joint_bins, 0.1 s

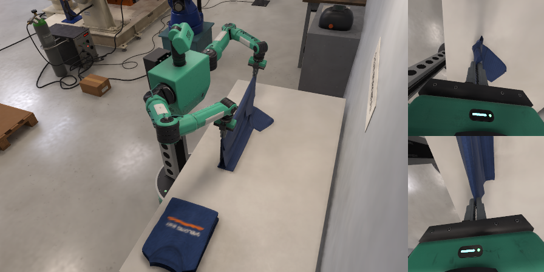R joints 112 38 -109 124 -71 80 -21, 424 -133 266, -13 -3 -99, 97 19 -13, 4. L joints 88 106 -81 135 100 -101 -49, 288 475 268, -13 -2 -99, 97 19 -13, 4. Torso joints 677. Base. Camera 1110 -1150 1429, -46 57 -69, 81 58 -7

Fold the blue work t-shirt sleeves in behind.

128 128 128 128 128 128 128 14 128 128 128 128 128 128 128 12 128 128 128 128
